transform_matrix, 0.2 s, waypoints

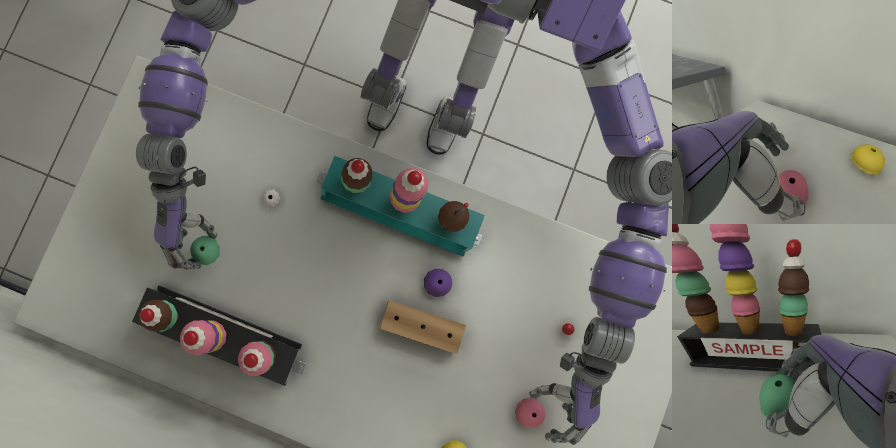R 658 -289 816, 11 56 -82, 98 -17 1, 50, tips 15 15 124, 24 80 126, 6 80 125, -10 40 59. L 709 448 813, 40 -41 -82, -71 -70 1, 66, tips 15 -6 124, 24 -87 125, 7 -87 125, -10 -40 66. Base. Camera 695 16 2256, -12 -5 -99, -37 93 0
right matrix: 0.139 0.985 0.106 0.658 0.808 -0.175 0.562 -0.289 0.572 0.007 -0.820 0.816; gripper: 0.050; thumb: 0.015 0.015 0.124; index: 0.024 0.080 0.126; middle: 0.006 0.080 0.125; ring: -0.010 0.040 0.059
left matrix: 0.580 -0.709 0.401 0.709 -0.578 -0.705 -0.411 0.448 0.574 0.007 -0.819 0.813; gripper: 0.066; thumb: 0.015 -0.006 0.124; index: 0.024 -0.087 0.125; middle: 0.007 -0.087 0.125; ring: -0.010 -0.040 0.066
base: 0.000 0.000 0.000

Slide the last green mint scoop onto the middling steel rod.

right matrix: 0.011 1.000 0.017 0.639 0.820 -0.019 0.572 -0.242 0.572 0.007 -0.820 0.846; gripper: 0.036; thumb: 0.016 0.026 0.123; index: 0.023 0.074 0.125; middle: 0.006 0.075 0.124; ring: -0.010 0.041 0.058
left matrix: 0.576 -0.711 0.402 0.709 -0.584 -0.703 -0.406 0.448 0.572 -0.001 -0.820 0.813
